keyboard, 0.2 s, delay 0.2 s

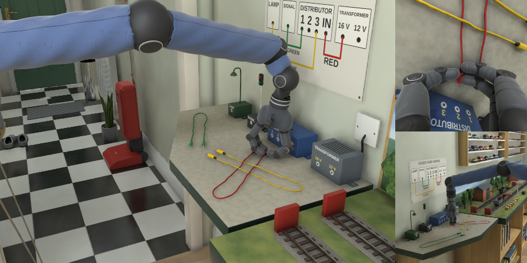R 208 572 1167, -17 98 10, -83 -20 52, 2, tips 0 -14 158, 15 9 160, -15 12 160. Base. Camera 577, -1 38 92, 100 2 0

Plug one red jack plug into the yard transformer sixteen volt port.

> a1 f1 x2 thumb 0 1 -1 index 0 -1 0 middle 0 -1 -1
